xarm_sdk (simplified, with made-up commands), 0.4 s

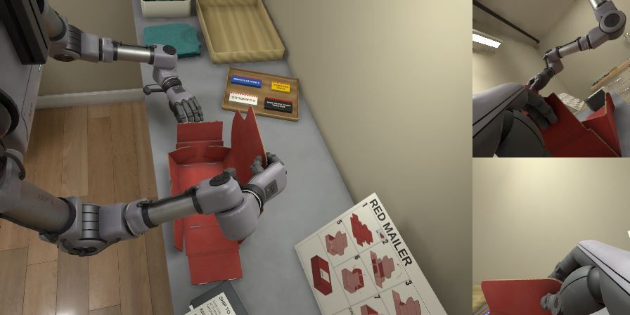R 544 -33 271, 6 87 -49, 97 7 23, 0, tips 15 41 124, 21 55 126, 5 50 125, -11 47 122, -28 46 109. L 376 232 102, 23 -71 -66, -19 63 -75, 52, tips 15 -14 124, 23 -80 125, 5 -81 125, -14 -81 122, -35 -81 110. Base. Camera 295 -524 986, 21 56 -80, 98 -18 12
right.set_servo_cartesian([543.6, -33.0, 271.5, 154.7, -57.0, 115.7])
right.set_gripper_position(0)
right.move_thumb(15.0, 41.4, 124.0)
right.move_index(21.1, 54.8, 125.8)
right.move_middle(5.0, 50.4, 125.3)
right.move_ring(-10.7, 46.9, 121.6)
right.move_little(-27.8, 45.8, 108.7)
left.set_servo_cartesian([376.3, 232.1, 102.1, -131.5, 0.5, -162.3])
left.set_gripper_position(458)
left.move_thumb(14.8, -13.5, 124.5)
left.move_index(23.5, -80.0, 125.3)
left.move_middle(5.0, -80.5, 125.0)
left.move_ring(-13.8, -81.2, 122.0)
left.move_little(-35.1, -80.7, 109.6)
base.move(0.0, 0.0, 0.0)

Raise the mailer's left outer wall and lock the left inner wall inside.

right.set_servo_cartesian([517.0, -33.4, 267.7, 148.6, -54.6, 121.0])
right.move_thumb(15.0, 74.3, 106.1)
right.move_index(19.1, 28.8, 111.8)
right.move_middle(5.0, 37.0, 117.8)
right.move_ring(-10.7, 43.8, 120.0)
right.move_little(-28.0, 45.6, 108.7)
left.set_servo_cartesian([368.9, 198.1, 110.8, -134.7, 0.3, -157.7])
left.set_gripper_position(461)
left.move_thumb(14.9, -13.3, 124.5)
left.move_index(23.6, -79.8, 125.3)
left.move_middle(5.0, -80.8, 125.0)
left.move_ring(-14.3, -80.9, 122.0)
left.move_little(-34.9, -80.6, 109.6)
base.move(-0.1, 0.1, 0.0)
